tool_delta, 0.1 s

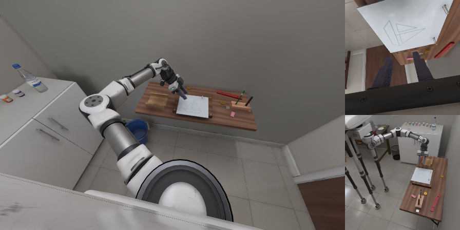R 78 485 535, 63 77 -12, 18 0 98, 40. Base. Camera 626, 0 79 61, 100 0 0

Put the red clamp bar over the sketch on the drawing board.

R501500500500500500500 B544472501
